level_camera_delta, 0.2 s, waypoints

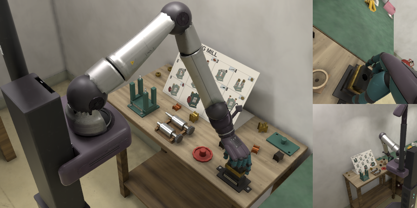R 294 998 826, 0 100 0, 67 0 -74, 57, tips 15 -2 124, 15 96 126, 6 44 74, -10 40 65, -22 40 57. Base. Camera 1085, 0 65 76, 100 0 0

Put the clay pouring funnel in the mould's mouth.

R505459510500500500501t500500500i500500500m500499500r500500501l500500501 B500500500
